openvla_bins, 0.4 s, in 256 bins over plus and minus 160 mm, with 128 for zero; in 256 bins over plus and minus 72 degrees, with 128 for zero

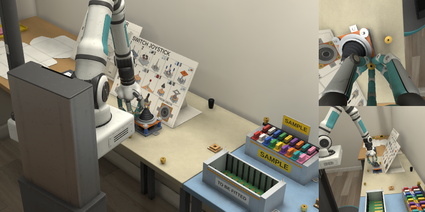R -111 31 2180, 11 85 51, -90 -14 42, 16, tips 0 -16 146, 14 -5 143, 10 11 146, -10 13 145, -17 -7 144. Base. Camera 2034, 0 -86 -52

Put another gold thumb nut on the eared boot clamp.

128 128 128 136 196 169 1 128 128 128 128 128 128 128 128 128 129 128 127 128 128 128 128 128 128
